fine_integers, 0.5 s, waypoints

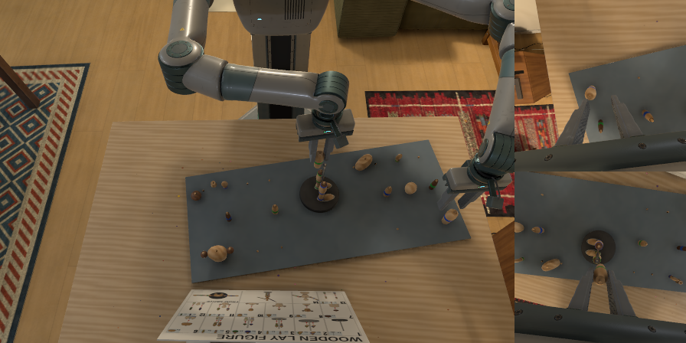R 594 106 198, -1 0 -100, 15 -99 0, 26. L 701 456 128, 0 -1 -100, 9 -100 1, 44. Base. Camera 1128 7 1089, -48 -6 -88, -3 100 -6
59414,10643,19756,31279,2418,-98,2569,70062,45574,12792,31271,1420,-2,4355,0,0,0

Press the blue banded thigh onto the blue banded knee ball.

59764,11665,19074,31306,2456,-88,0,70492,47875,10956,31354,1533,-41,4355,-4,1,-2
